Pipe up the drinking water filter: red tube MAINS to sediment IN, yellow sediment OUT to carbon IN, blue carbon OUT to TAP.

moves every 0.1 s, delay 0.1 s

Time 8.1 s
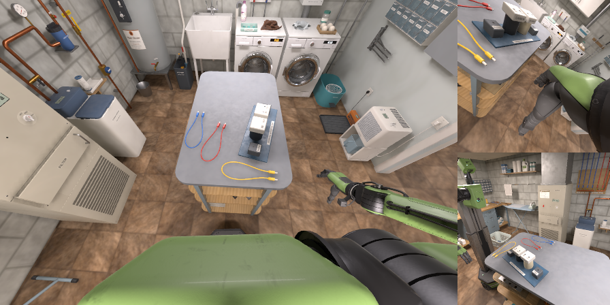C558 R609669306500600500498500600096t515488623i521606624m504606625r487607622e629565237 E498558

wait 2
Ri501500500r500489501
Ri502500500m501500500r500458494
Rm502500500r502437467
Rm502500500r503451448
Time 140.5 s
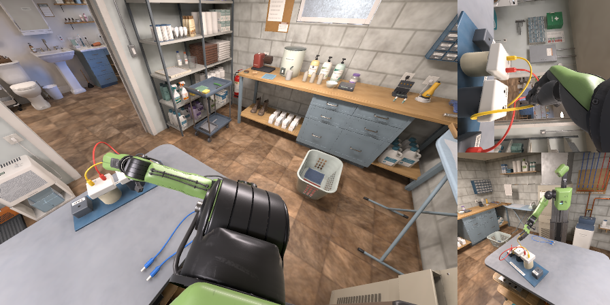C544 R389623363469557576406470483000t515547624i525548625m506546625r490542556e496625324 E423544

hold
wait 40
R501501499
R502504495501499498500
R503508489503497496500
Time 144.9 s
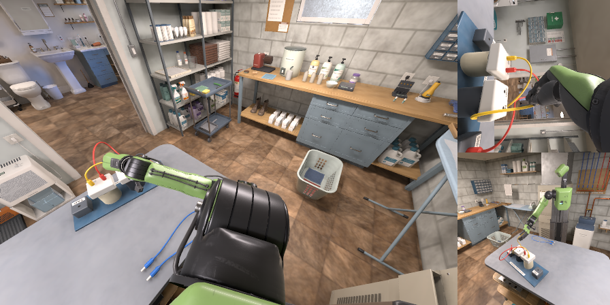C544 R389624363469557576406470483000t515547624i525548625m506546625r490543556e496625324 E423544

R504513481505495494500
R506517475506493492500
R507521471506493491500
R506523470505493490500
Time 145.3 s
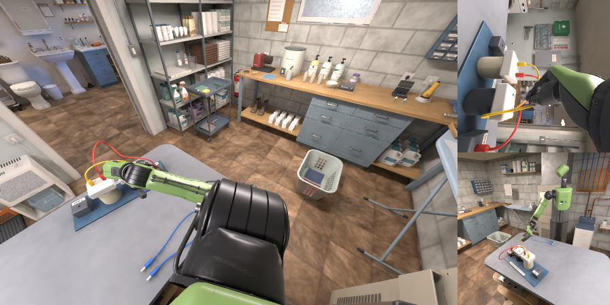C544 R391629356468555577405480475000t515547624i525548625m506546625r490543556e498628319 E423544

R502528473504494489500
R497531476502494489500
R492533480500496489500
R487532483498497490500
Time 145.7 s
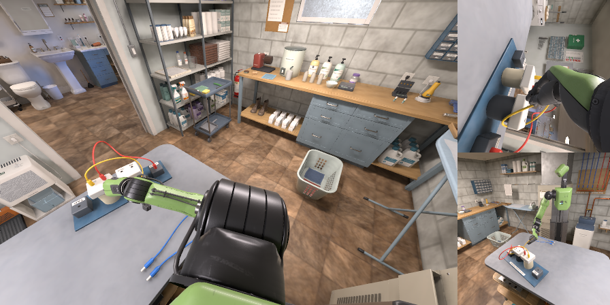C544 R392640345469555577406496466000t515547624i525548625m506546625r490543556e497634309 E423544

R483531484496498491500
R482530483495498491500
R481528481495498491500
R480526480495497492500
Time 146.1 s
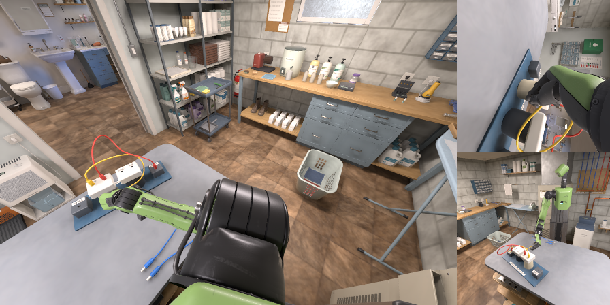C544 R386654338475563574408508462000t515547624i525548625m506546625r490543556e488636299 E423544

R480523479495497493500
R482520480495497494500t500496500i498502500m501504500r500499503
R486515483496498495500i499503501m500505501r500498506
R491509487497498496500r500498507
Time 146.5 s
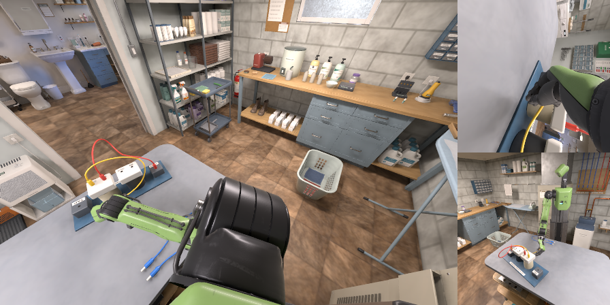C544 R378664329479570568411515458000t516546625i525549625m506547625r490543556e478635293 E423544

R495504492t500500499i500499500m499501500r500499505
Rt500505497i499496498m500498498
R500500499t501511495i498493497m500496497r500500499
Rt501518493i496490496m500493496r500500497
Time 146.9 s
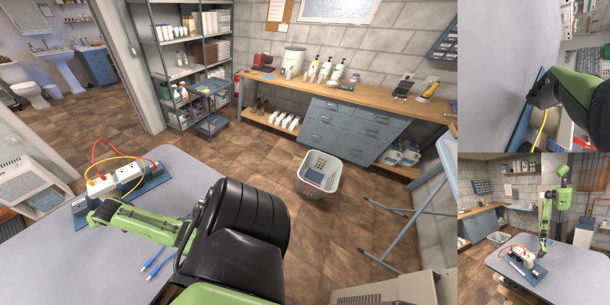C544 R375667326481573566412517456000t516544624i525552626m505550625r490541563e474634290 E423544

Rt501519493i496490496m500492496
Rr500500497
Rt501511496i497491496m500493497r500501497
Rt500503499i499495498m500499499
